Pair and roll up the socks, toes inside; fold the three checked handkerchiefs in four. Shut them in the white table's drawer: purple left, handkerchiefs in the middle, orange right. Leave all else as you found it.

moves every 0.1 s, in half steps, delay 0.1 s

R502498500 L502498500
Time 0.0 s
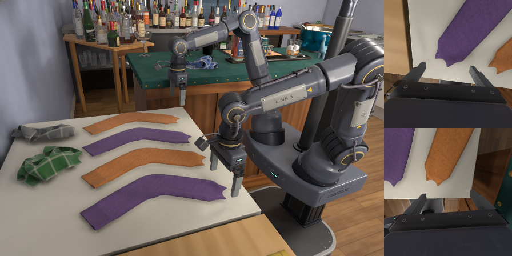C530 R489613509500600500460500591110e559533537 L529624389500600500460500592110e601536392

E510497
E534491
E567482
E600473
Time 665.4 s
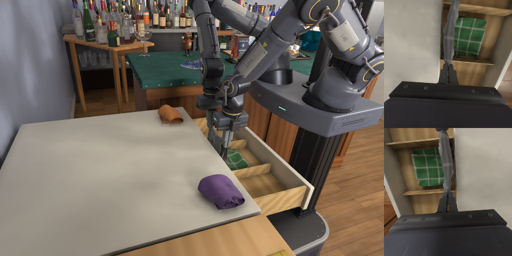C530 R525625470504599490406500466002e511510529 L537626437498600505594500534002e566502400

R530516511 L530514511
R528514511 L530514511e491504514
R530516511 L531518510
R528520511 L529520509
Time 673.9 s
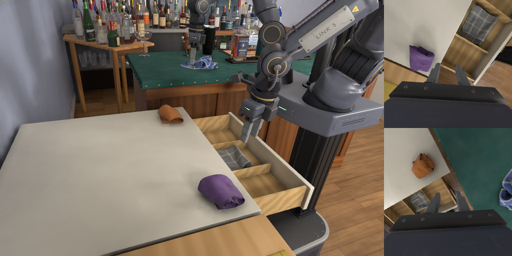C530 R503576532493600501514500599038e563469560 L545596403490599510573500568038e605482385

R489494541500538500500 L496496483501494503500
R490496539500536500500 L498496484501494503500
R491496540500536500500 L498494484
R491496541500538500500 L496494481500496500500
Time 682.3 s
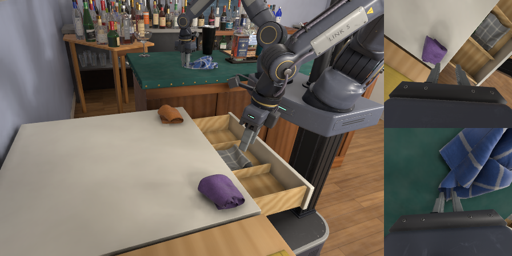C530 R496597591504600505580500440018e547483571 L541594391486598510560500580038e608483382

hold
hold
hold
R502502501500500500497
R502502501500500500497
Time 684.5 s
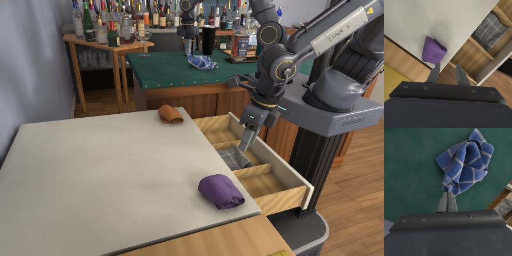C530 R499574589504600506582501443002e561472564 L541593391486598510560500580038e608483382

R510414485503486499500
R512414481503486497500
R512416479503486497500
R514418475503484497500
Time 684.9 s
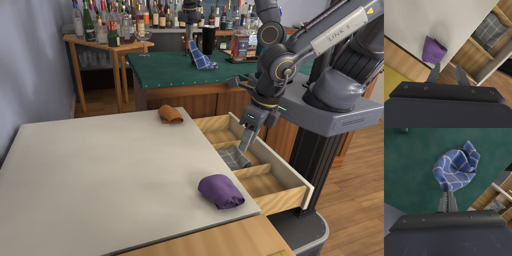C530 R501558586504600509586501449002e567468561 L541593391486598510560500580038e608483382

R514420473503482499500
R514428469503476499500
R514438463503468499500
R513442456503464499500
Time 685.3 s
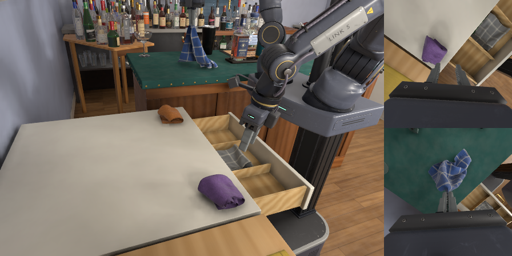C530 R503541580504599512593501463002e576464557 L541594391486598510560500580038e608483382

R511444449503464499500
R511448444503464499500
R508450439503462499500
R508456434503462499500
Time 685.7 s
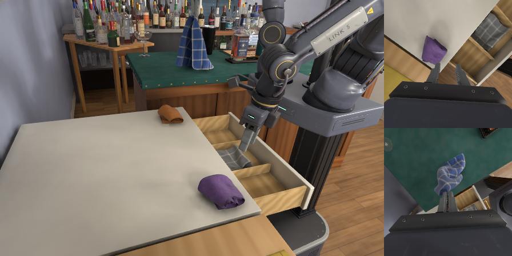C530 R506527567501599515600500492002e584463555 L541594391486598510560500580038e608483382

R509464433503462499500
R511474431502462501500
R511482431502462501500
R511490431502462501500
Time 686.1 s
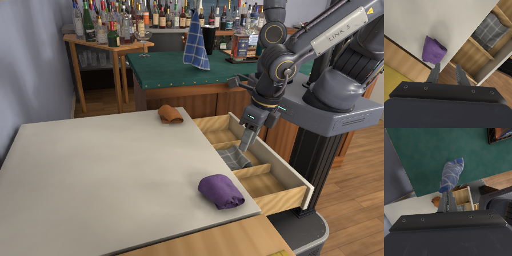C530 R507521553496599517598500521002e587463555 L541594391486598510560500580038e608483382

R513492428502462501500e508500497
R513494426500462500500
R513494426500464500500
R513494421499462502500
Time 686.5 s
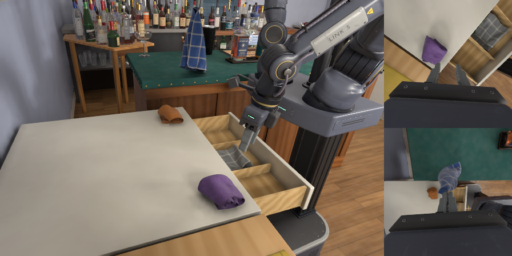C530 R509519537491598516588500547002e588463555 L541594390486598510560500580038e608484382

R514494420499462502500
R514494418500462500500
R514496418502464501500
R512498417501464503500
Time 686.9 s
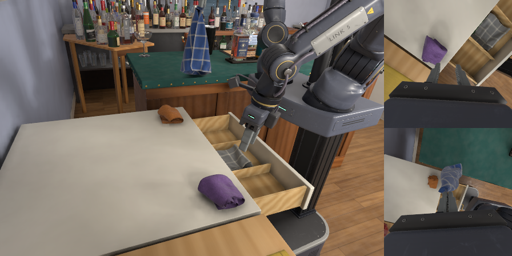C530 R512518519486598514571500570002e583464556 L541594390486598510560500580038e608484382

R513498415500462500500
R513498415500462500500
R514498413499462502500
R514500413499464502500
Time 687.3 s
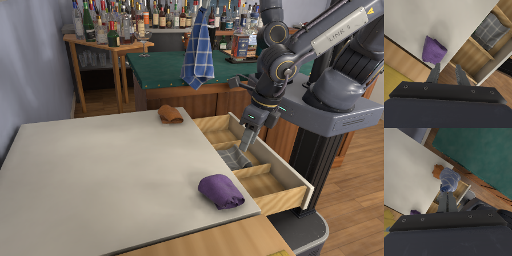C530 R514518503483598511552500585002e575464556 L541594390486598510560500580038e608484382

R514500413500468500500 L502498501
R513502411500470500500
R513504409500470500500
R513506409500468500500
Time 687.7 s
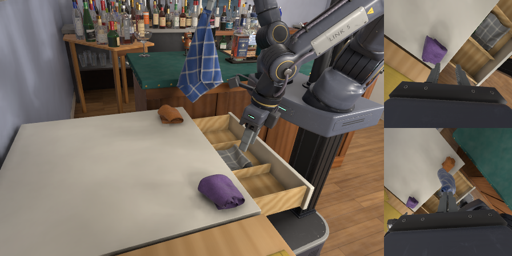C530 R517518481480598506526500596002e556468548 L541593390486598510560500580038e608483382

R513506409498468499500e435520445
R513506411498470499500e440522439
R513508411499470502500e448522433
R513510409499470502500
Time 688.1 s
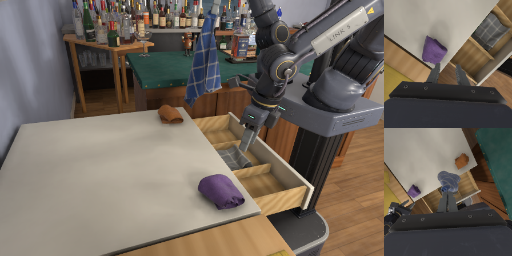C530 R519520463480598502507500600002e546471539 L541593390486598510560500580038e608483382

R513510411498472499500
R511510410498470499500
R512510413499472502500
R509510431499478502500
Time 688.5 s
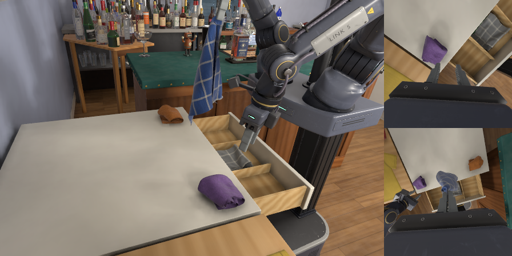C530 R521522443480598497485500599002e539476522 L541594390486598510560500580038e608483382

R507506453498484499500
R504502478498492499500e491514479
hold
hold
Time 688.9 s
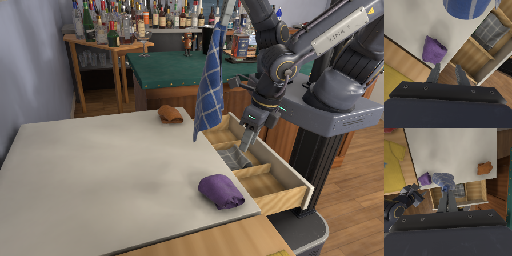C530 R522524432480598495473500596002e537479512 L541594390486598511560500580038e608483382

hold
hold
hold
R500498504
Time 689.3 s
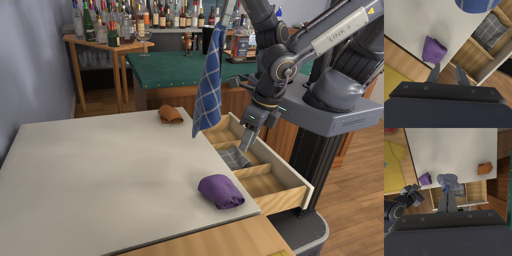C530 R522524432480598495473500596002e537479512 L541594390486598511560500580038e608483382

R500498506
hold
hold
hold
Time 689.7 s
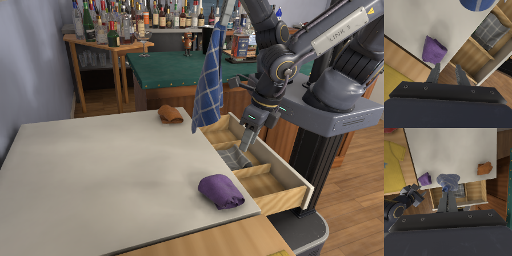C530 R522524432480598495473500596002e537479513 L541594390486598511560500580038e608483382

hold
hold
hold
hold
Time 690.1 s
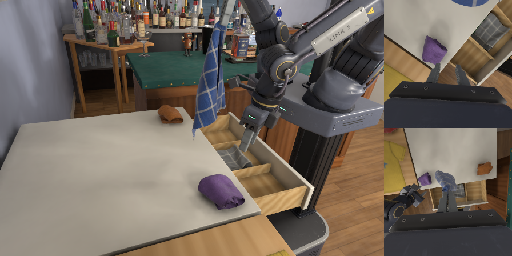C530 R522524432480598495473500596002e537479513 L541594390486598511560500580038e608483382

hold
hold
hold
hold
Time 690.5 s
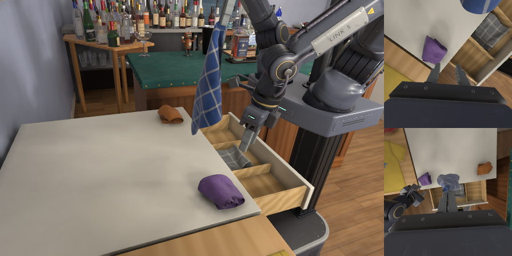C530 R522524432480598495473500596002e537479513 L541594390486598511560500580038e608483382

hold
hold
hold
hold
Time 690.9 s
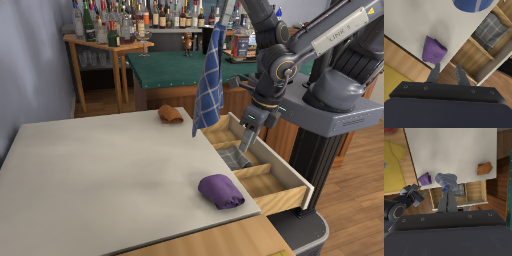C530 R522524432480598495473500596002e537479513 L541594390486598511560500580038e608483382

hold
hold
hold
hold
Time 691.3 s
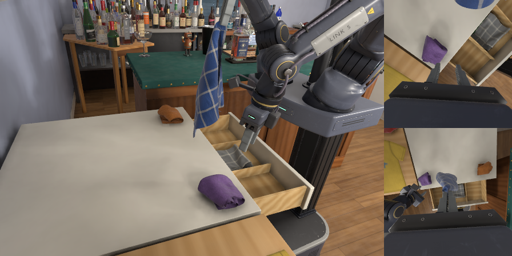C530 R522524432480598495473500596002e537479513 L541594390486598511560500580038e608483382

hold
hold
hold
hold
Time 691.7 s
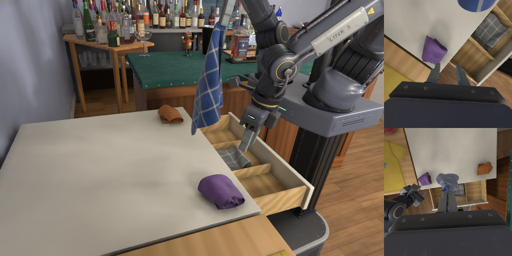C530 R522524432480598495473500596002e537479513 L541594390486598511560500580038e608483382

hold
hold
hold
hold
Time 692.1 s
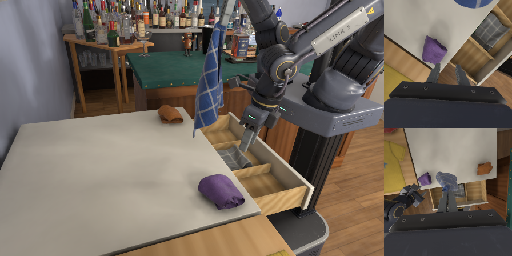C530 R522524432480598495473500596002e537479513 L541594390486598511560500580038e608483382

hold
hold
hold
hold
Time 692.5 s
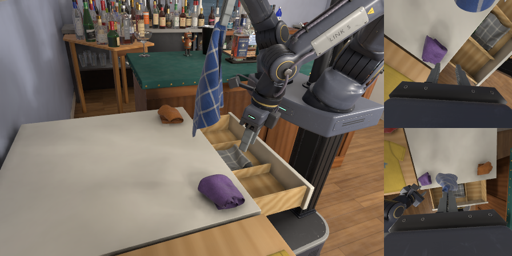C530 R522524432480598495473500596002e537479513 L541594390486598511560500580038e608483382

hold
hold
hold
hold
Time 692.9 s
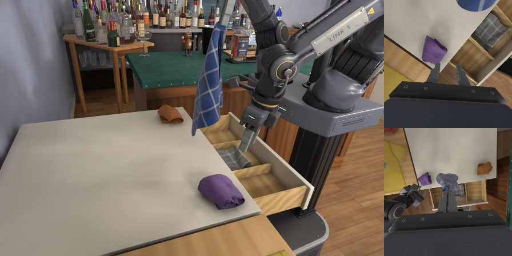C530 R522524432480598495473500596002e537479513 L541594390486598511560500580038e608483382

hold
hold
hold
hold
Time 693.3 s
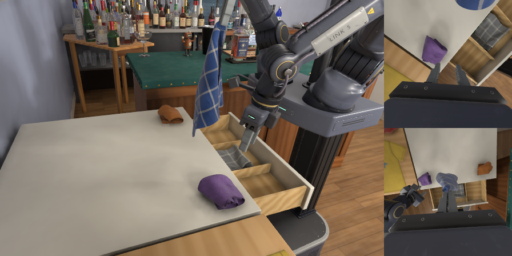C530 R522524432480598495473500596002e537479513 L541594390486598511560500580038e608483382

hold
hold
hold
R504504495500506500500
R504512489500516500500
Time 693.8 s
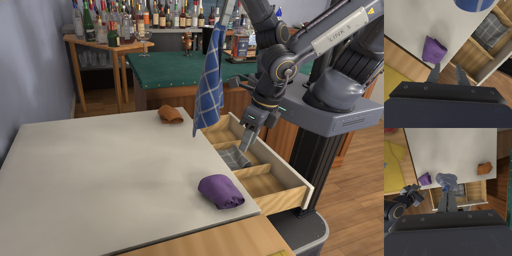C530 R522524432480598495474500596002e537479512 L541594390486598511560500580038e608483382

R505520482499526502500
R502526479499532502500
R498530482498536499500
R492534486498536499500
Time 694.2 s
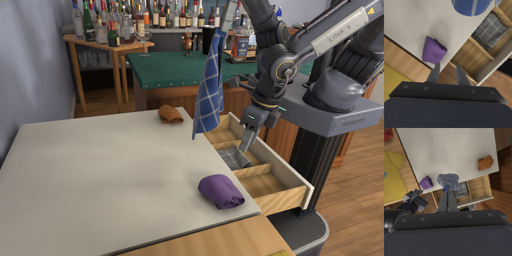C530 R523528428479598498490500600002e537480507 L541594390486598511560500580038e608483382

R486538491497530501500
R482542495499526502500
R475546503499518502500e481520493
R469548509499512502500
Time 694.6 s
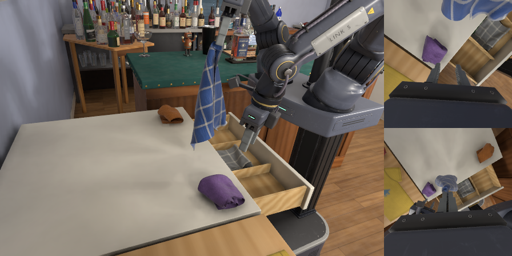C530 R519538425479598503516501599002e535484502 L541594390486598511560500580038e608483382

R464550516499508502500
R464546516499508502500
R464546516498508499500
R461546517498508499500
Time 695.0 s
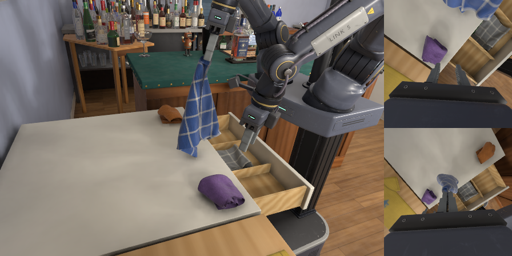C530 R511548428478598504523501597002e531487504 L541594390486598511560500580038e608483382

R461548517499508502500
R462546515499508502500
R460546515499510504500e478524502
R463546514497512503500
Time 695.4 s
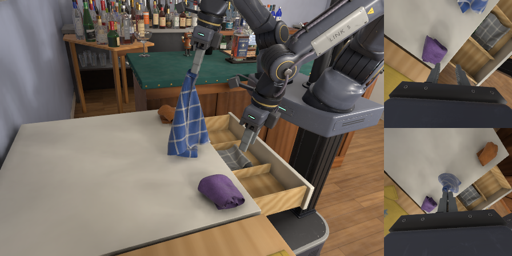C530 R502559431478597505529502596002e527491505 L541594390486598511560500580038e608483382

R460546515497512503500
R460546515497512503500
R460546515499514504500
R460544515499512504500
